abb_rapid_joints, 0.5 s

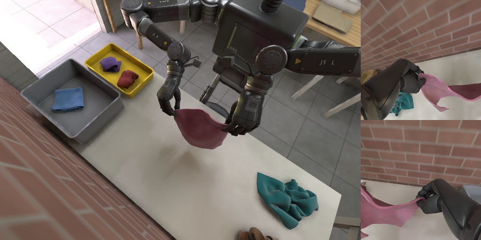R joints 82 51 -84 131 35 -64 110, 450 -66 281, 22 55 -81, 97 -16 16, 0, tips 17 45 122, 23 56 125, 4 53 125, -13 50 121, -28 52 109. L joints 143 32 -121 121 87 -75 110, 430 125 388, 10 -9 -99, -90 -42 -6, 0, tips 21 -48 121, 24 -59 127, 4 -49 122, -13 -49 122, -27 -51 109. Torso joints 350. Base. Camera 719 106 892, -38 -20 -90, -60 80 7
T_ROB_R: MoveAbsJ [81.6,50.5,-83.7,131.4,34.9,-64.3,110.0], vmax, fine, tool0;
T_ROB_R: g_MoveTo 0.0;
T_ROB_R: Set_thumb [16.8,45.3,122.1];
T_ROB_R: Set_index [23.0,56.4,124.9];
T_ROB_R: Set_middle [3.9,53.3,124.6];
T_ROB_R: Set_ring [-12.7,50.0,121.4];
T_ROB_R: Set_little [-27.6,52.0,109.5];
T_ROB_L: MoveAbsJ [143.3,31.8,-120.8,120.9,86.9,-74.6,110.4], vmax, fine, tool0;
T_ROB_L: g_MoveTo 0.0;
T_ROB_L: Set_thumb [21.4,-48.2,120.9];
T_ROB_L: Set_index [24.5,-59.3,126.9];
T_ROB_L: Set_middle [4.4,-48.9,122.2];
T_ROB_L: Set_ring [-12.9,-49.2,122.0];
T_ROB_L: Set_little [-27.1,-50.8,109.3];
Set_torso [349.6];
Set_base [0.0,0.0,0.0];

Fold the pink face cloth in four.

T_ROB_R: MoveAbsJ [89.8,50.6,-84.4,134.2,43.6,-72.9,99.3], vmax, fine, tool0;
T_ROB_R: Set_thumb [19.8,71.6,107.2];
T_ROB_R: Set_index [19.9,39.1,117.2];
T_ROB_R: Set_middle [4.7,45.6,120.8];
T_ROB_R: Set_ring [-12.7,49.8,121.4];
T_ROB_R: Set_little [-27.6,52.4,109.5];
T_ROB_L: MoveAbsJ [141.0,38.8,-124.7,131.8,69.1,-65.7,111.1], vmax, fine, tool0;
T_ROB_L: Set_thumb [19.7,-71.3,107.7];
T_ROB_L: Set_index [19.7,-35.8,116.8];
T_ROB_L: Set_middle [4.6,-46.1,120.5];
T_ROB_L: Set_ring [-12.9,-48.7,122.0];
T_ROB_L: Set_little [-27.1,-50.7,109.3];
Set_base [0.0,-0.2,0.0];
